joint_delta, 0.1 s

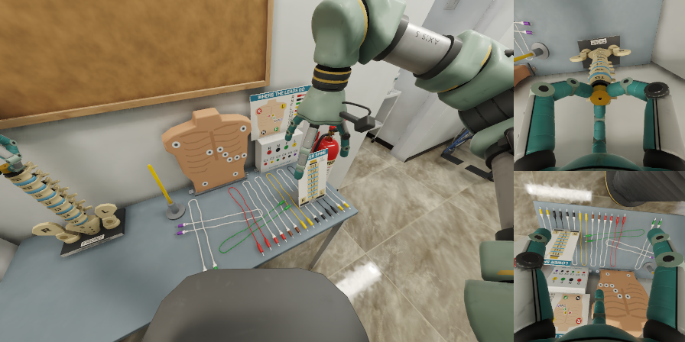R joints 109 32 -78 105 -118 135 117, 432 -133 1180, 0 0 -100, 0 100 0, 142, tips 0 -82 147, 71 41 147, -71 41 147. L joints 121 70 -106 62 -138 136 79, 436 621 1129, -1 0 -100, -75 67 0, 22, tips 0 20 132, 16 -9 131, -16 -9 132. Torso joints 391. Base. Camera 108 1 1431, 72 -1 -69, -2 -100 0

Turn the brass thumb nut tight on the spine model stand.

R500500499499500500499500t500500500i500500500 L532495445500539472133485t500492495i491505494m511506492 B500500500
